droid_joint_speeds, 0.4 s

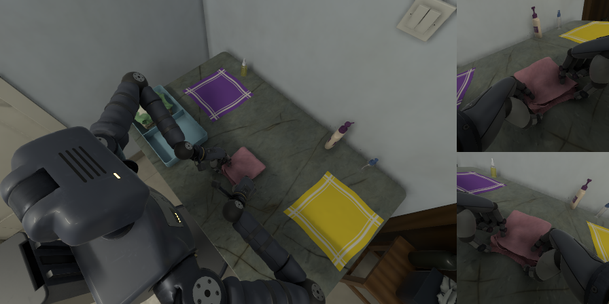R joints 49 40 -89 135 8 -75 101, 384 -20 20, 5 38 -92, 100 4 7, 20, tips 15 22 124, 15 71 126, 6 43 75, -10 40 66, -21 39 59. L joints 78 50 -120 137 5 -58 118, 386 80 18, 3 -38 -92, -99 11 -7, 21, tips 15 -22 125, 15 -72 126, 6 -44 74, -10 -40 66, -21 -39 60. Torso joints 603. Base. Camera 189 -203 876, 27 34 -90, 76 -65 -2

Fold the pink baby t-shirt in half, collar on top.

[-0.01, 0.00, 0.00, -0.01, -0.01, 0.01, 0.00, 0.79, 0.000, 0.000, 0.000, 0.000, 0.003, -0.003, 0.000, 0.000, 0.000, 0.000, 0.000, 0.000, 0.000, 0.000, 0.000, 0.00, 0.00, 0.00, -0.01, 0.00, 0.00, 0.00, 0.78, 0.000, 0.000, 0.000, 0.000, 0.000, 0.000, 0.000, 0.000, 0.000, 0.000, 0.000, 0.000, 0.000, 0.000, 0.000, 0.000, 0.000, 0.000, 0.000]
